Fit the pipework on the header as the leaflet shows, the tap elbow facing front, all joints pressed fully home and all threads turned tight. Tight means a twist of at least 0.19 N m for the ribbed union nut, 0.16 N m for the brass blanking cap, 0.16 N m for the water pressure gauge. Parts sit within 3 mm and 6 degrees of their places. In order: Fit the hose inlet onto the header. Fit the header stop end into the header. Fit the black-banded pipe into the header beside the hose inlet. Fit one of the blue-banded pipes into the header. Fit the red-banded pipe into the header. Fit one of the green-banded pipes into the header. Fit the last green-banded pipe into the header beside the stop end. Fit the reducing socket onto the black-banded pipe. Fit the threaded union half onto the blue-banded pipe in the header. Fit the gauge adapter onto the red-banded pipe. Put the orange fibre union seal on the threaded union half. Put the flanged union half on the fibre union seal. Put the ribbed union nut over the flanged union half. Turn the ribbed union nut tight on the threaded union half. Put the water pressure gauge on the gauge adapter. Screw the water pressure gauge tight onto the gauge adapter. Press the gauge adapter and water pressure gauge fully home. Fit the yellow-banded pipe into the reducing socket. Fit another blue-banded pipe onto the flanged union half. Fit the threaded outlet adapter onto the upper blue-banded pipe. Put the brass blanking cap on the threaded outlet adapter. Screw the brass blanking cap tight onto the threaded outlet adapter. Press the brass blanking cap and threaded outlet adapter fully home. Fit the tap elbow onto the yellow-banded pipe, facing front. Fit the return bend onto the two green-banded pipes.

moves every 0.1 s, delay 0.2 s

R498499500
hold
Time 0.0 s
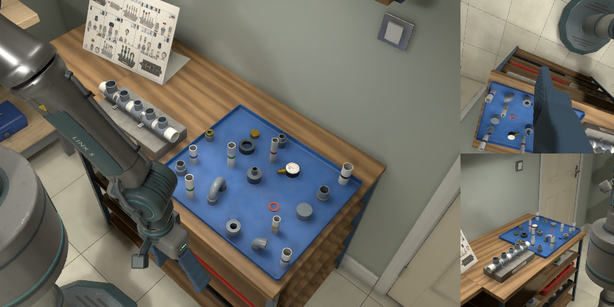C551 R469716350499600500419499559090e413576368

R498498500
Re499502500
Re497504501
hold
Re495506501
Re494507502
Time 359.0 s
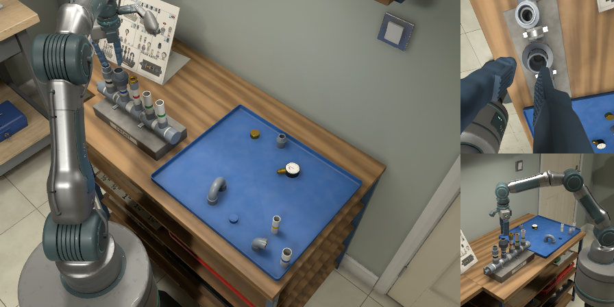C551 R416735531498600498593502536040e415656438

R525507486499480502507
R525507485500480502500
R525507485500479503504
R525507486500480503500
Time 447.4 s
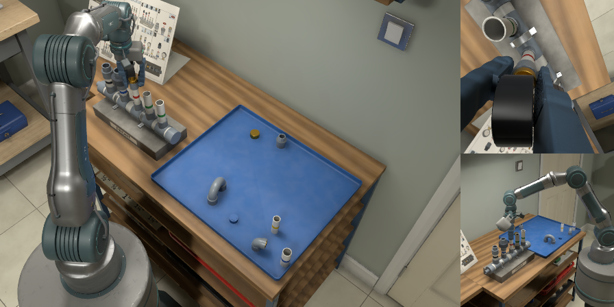C551 R422751522499600499400499500031e417653433

R501502498500501499506
R501502498500501498500
R501501498500501499510
R500501498500501500506
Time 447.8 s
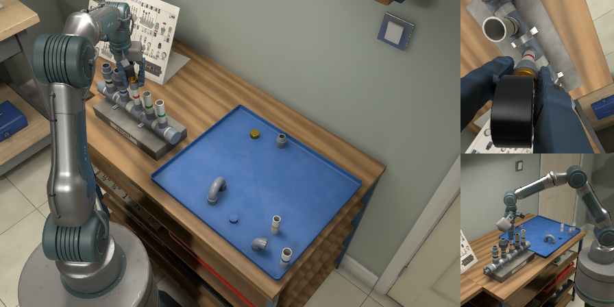C551 R422751522500600500400500500031e416653433

R499498498500500500500
R499497498500495500500
R499496498500491500500
R500497497500487500500
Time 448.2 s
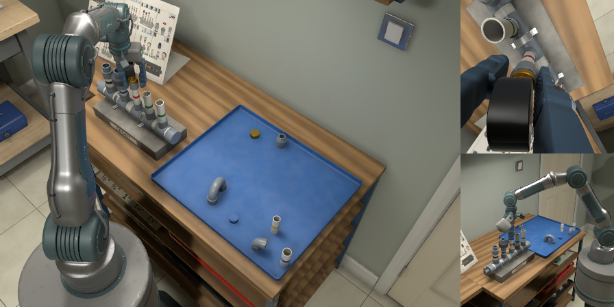C551 R422751522501600499400501499037e416653433

R500498496500485500500
R500499497500489500500
hold
hold
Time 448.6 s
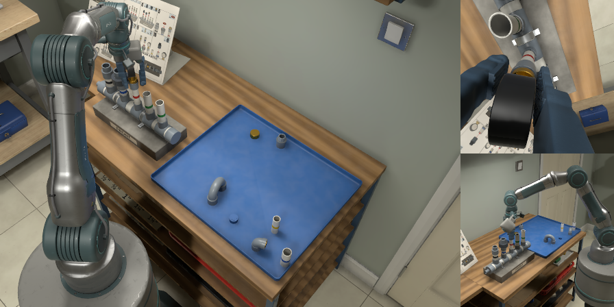C551 R422751521501600499402501481037e416653432

hold
R500489498
R500478498
R500461498
R501450498
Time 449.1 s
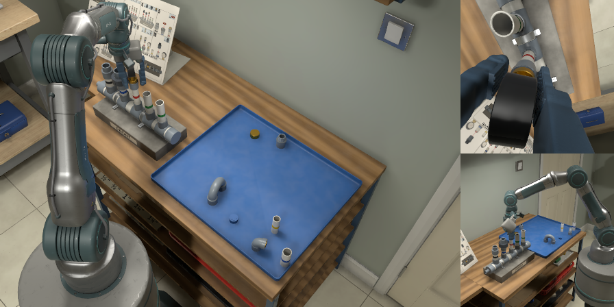C551 R422749521501600499402501481037e416652431

R502441498
R505442494
R515453484
R527467473
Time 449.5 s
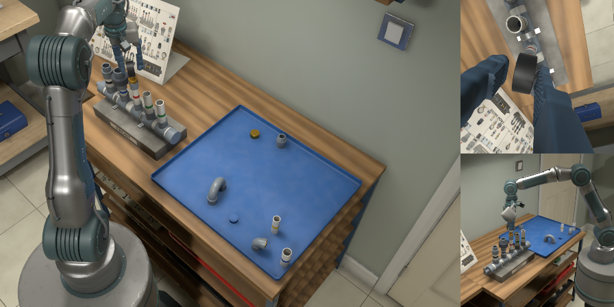C551 R422729521501600500402501481037e416649426

R536490465
R539508462
R540520461
R540521461
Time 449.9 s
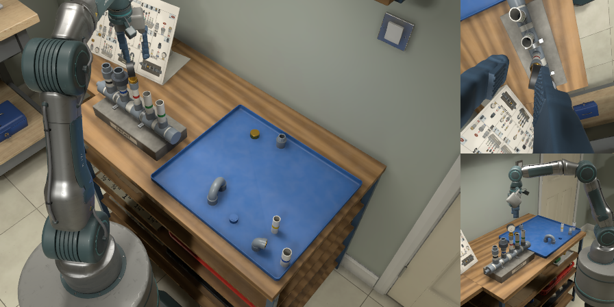C551 R433719510500600500402500481037e419644416

R540521460500499499500
R540521460
R540522461
R539522461499500500500
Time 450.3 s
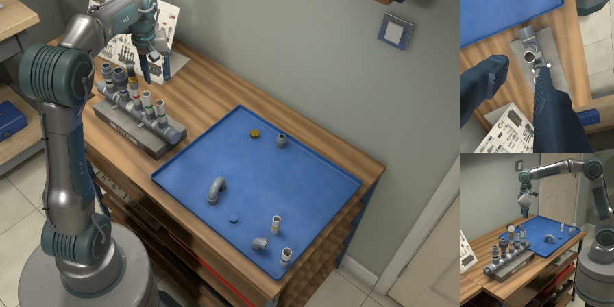C551 R449728495500600500402500480037e422641406

R539522461
R540522461
R540522461
R540522461
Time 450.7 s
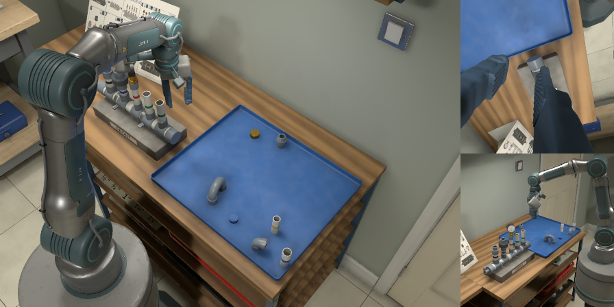C551 R465738480499600500402499480037e425640401

R539522461500499499500
R539522462
R540522462
R540522462
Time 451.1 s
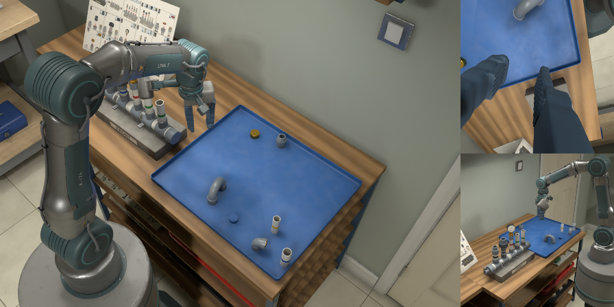C551 R481747465499600500402499479037e429640398

R540522461
R540522462
R539522462
R539523462499499499500
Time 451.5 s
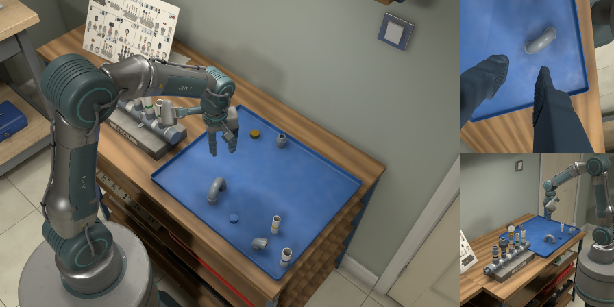C551 R497756450499600500402499479037e437642398

R540522462
R540522462
R540522462
R539522462
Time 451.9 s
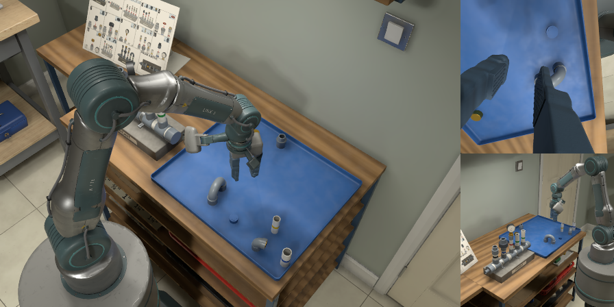C551 R513766436498600500403499478037e448645398

R539522463
R537522465
R527521475
R515518486
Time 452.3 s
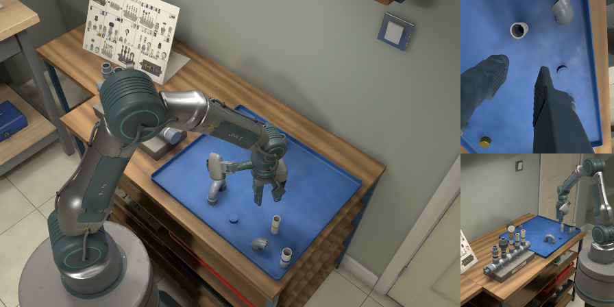C551 R529775421498600500403498478037e462651395

R504510496
hold
R499499500
hold
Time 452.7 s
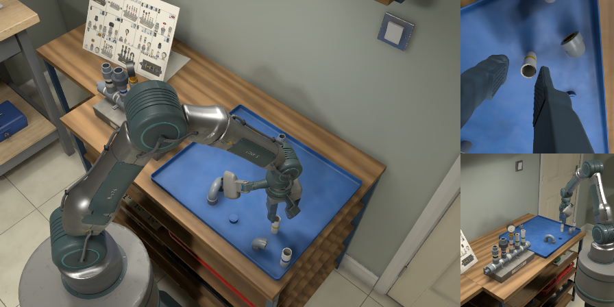C551 R534781415499600500403499478037e466654395

hold
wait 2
R498499502
hold
hold
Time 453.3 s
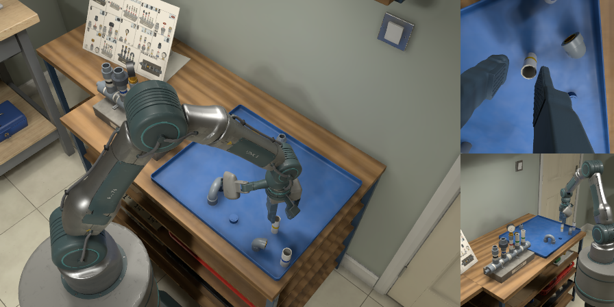C551 R535781415499600500403499478037e466654395

R498498500
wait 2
R499504500
R499510500
R499518500
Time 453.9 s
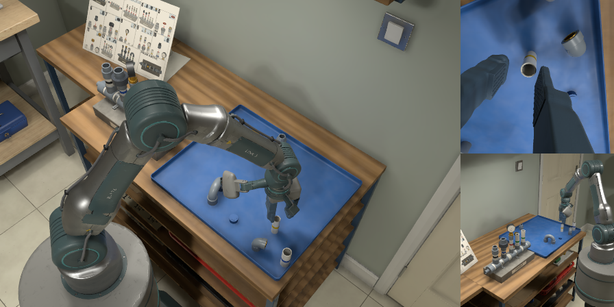C551 R534781416499600500403499478037e466654395

R499521500500499499500
R499519500
R500513500
R500506500
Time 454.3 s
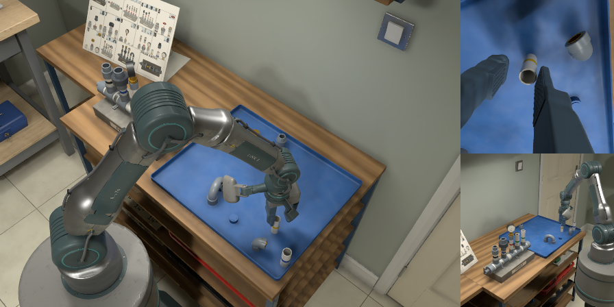C551 R534788416499600500403499477037e470656396

hold
hold
R499498500500500500463
hold
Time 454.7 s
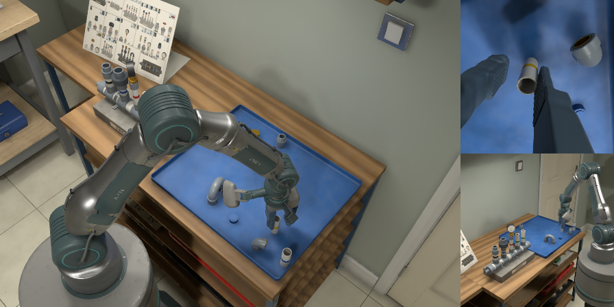C551 R535792416500600500403500477037e472658397

hold
hold
R498499499
hold
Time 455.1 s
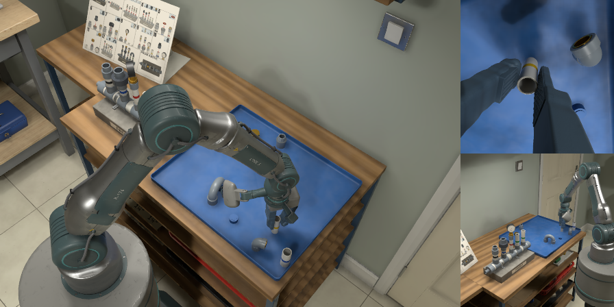C551 R535792416500600500403500477021e472658397

hold
hold
R499490500
R499478500
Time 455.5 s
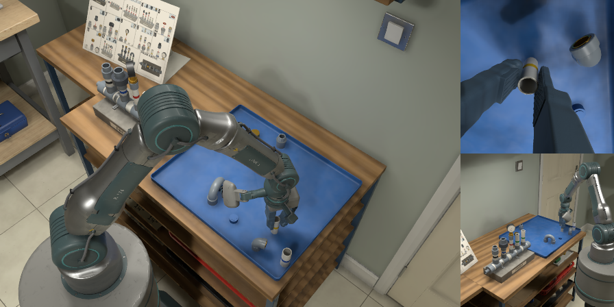C551 R535792416500600500403499477020e472658397

R498461501
R497449502
R495441504
R493440506
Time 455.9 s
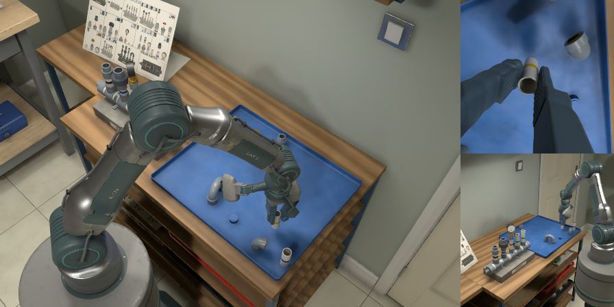C551 R534779416500600500403500477020e464653395

R489441509
R485443514
R479447519
R474451524
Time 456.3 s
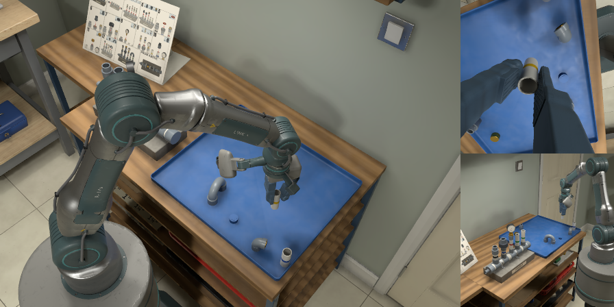C551 R531755420500600499403500477020e451646392

R469457528500499501500
R465462532
R461469535
R459475538501499500500
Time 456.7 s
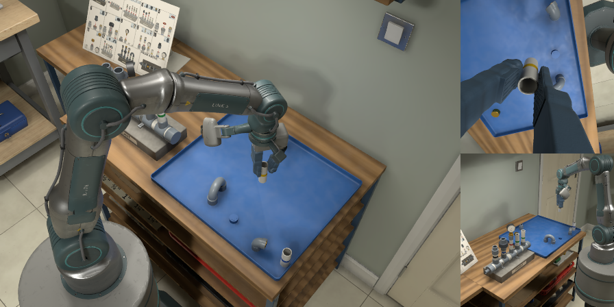C551 R519738430500600499403500476020e439641391

R457481539501498500500
R456485540
R456489541
R456491541501499501500
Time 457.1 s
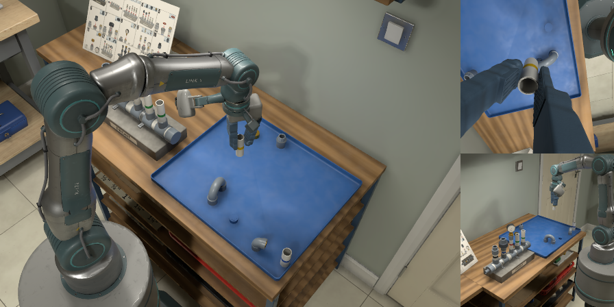C551 R503730445501600499403501475020e429639391

R456491541
R455491541501499501500
R455491541
R456492541500498501500
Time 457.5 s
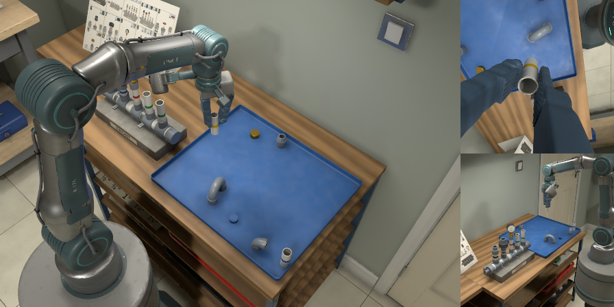C551 R486726461501600499403501474020e425639392

R456491541
R456491541
R456491541501499501500
R456492541
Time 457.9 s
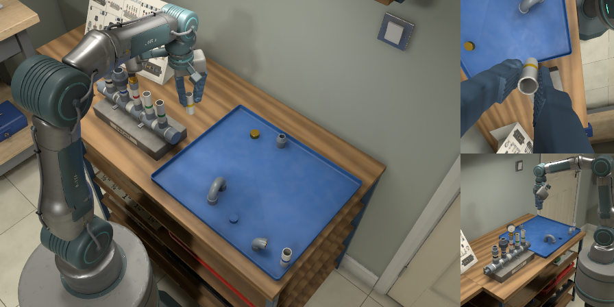C551 R468722478501600498404501473020e423639397

R456492541501499501500
R456491541501499501500
R456491540
R456491541501499501500
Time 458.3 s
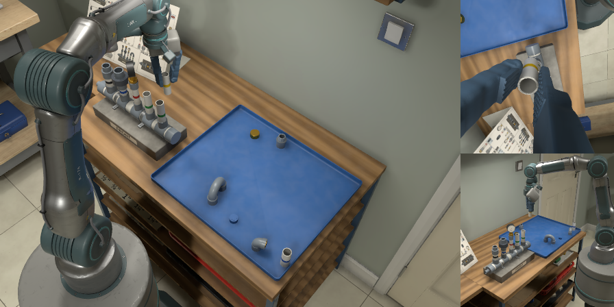C551 R451719494501600499404501471020e421641405

R456492541
R456492541501498501500
R456491540
R457491540
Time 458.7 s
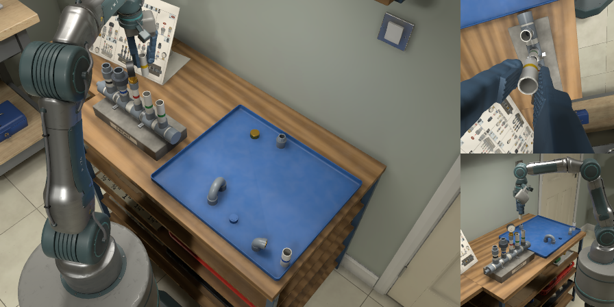C551 R434716510501600499405501470020e418645417

R457491540501499500500
R457493540
R456497539
R458505539501499501500
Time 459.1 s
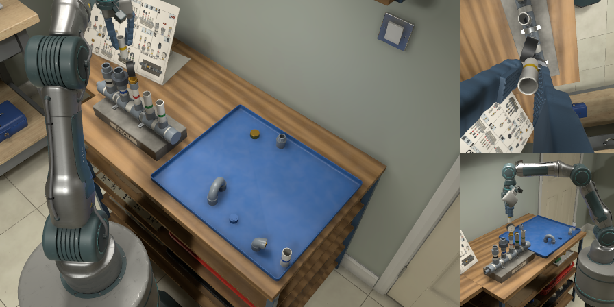C551 R418713525501600499405501469020e415650428

R462519535
R468533530500499501500
R478544520
R487548511501499500500
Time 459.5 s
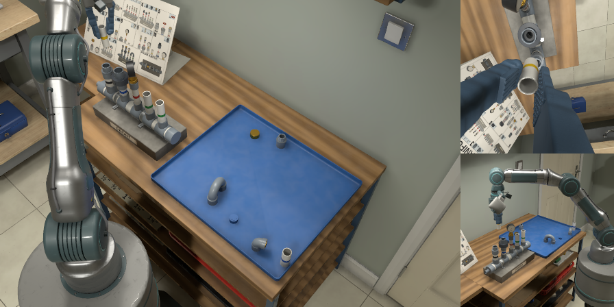C551 R401719541501600499405501468020e407664447

R495540503
R498529500
R500514499
hold
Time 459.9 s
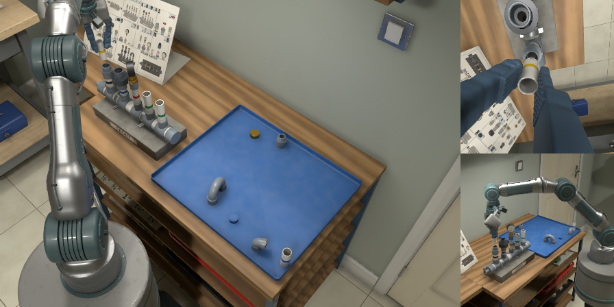C551 R397735544501600499406501467020e405667450

hold
hold
R500499498
R500502498
R501506498
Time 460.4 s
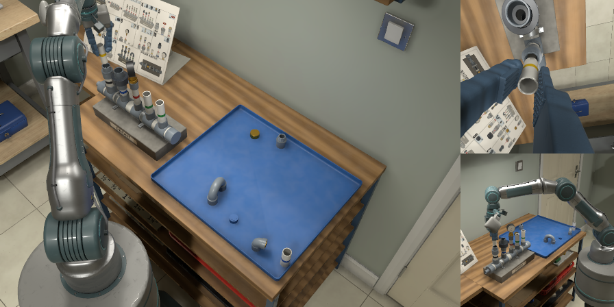C551 R397737544501600500406501467020e405667450

R501509499
R501510499
R500511499
R500514498
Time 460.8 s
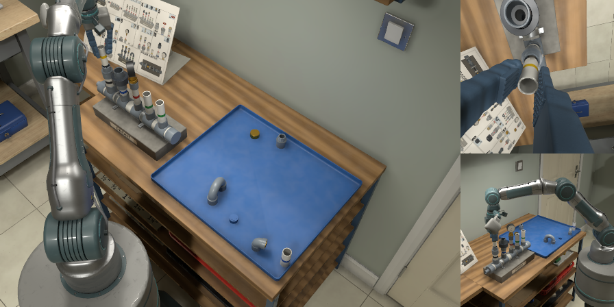C551 R397740544501600499406501467020e405667450

R500519499
R500515499
R500508497
R500508498500500501500
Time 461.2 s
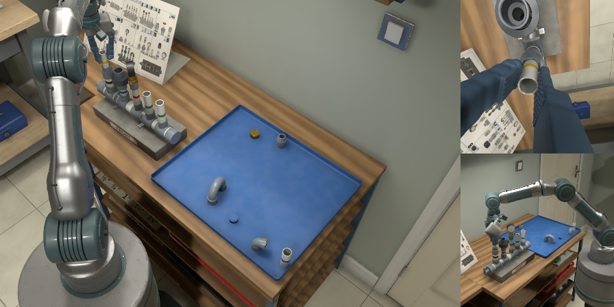C551 R397745544501600499406501467020e405667451

hold
hold
R499504499
R499501499499500500513
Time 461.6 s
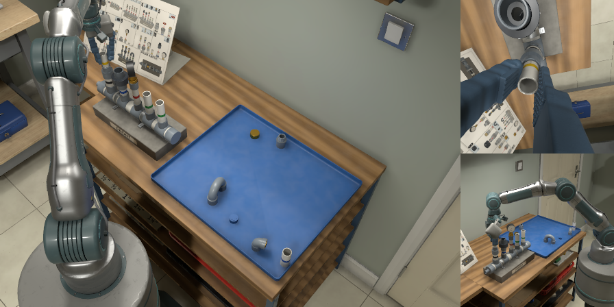C551 R397745544501600501406501467020e405667451

R498500499
R498500498
hold
hold
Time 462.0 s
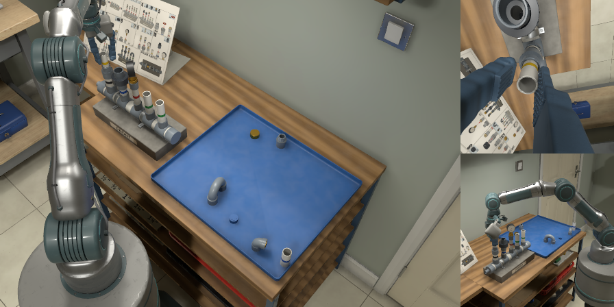C551 R397746545501600499405501467033e405668451

R500497498
hold
hold
hold
hold
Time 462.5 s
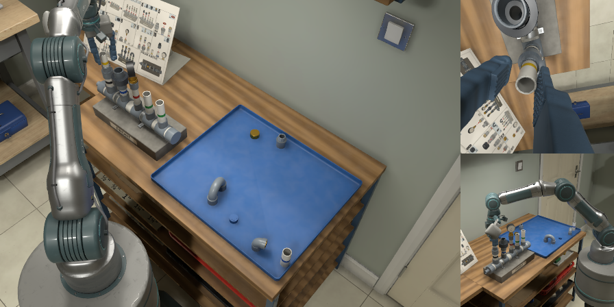C551 R397746544501600499406501467033e405667451

hold
hold
R501498497
hold
R501498497
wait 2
R500489498
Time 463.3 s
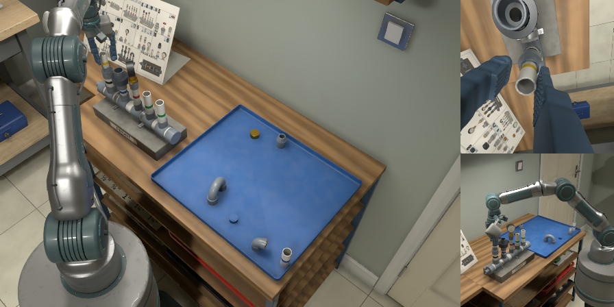C551 R397746544501600499406501467033e405667450

R500478498
R499460498
R499449498
R501441496
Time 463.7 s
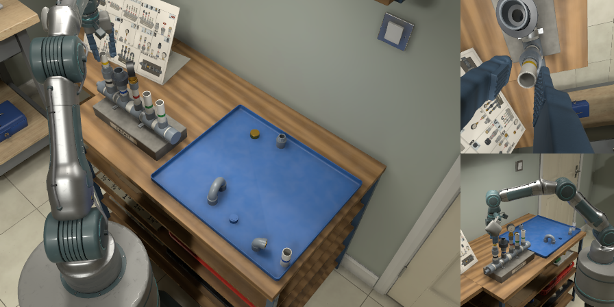C551 R397738544501600500405501467033e405666449

R506444491
R518461478
R531482466
R539501457
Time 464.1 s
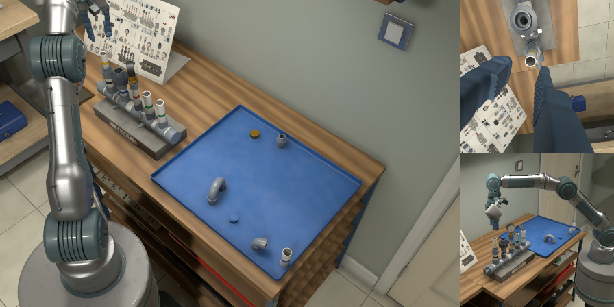C551 R399718541501600500405501467033e407663446

R539511455500499500500
R538516455
R539516456
R539516456
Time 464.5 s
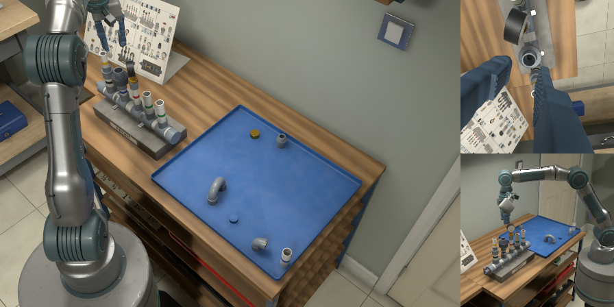C551 R415721524500600500406500466033e413650429

R539517456
R539517456
R539516456499499500503
R539516456
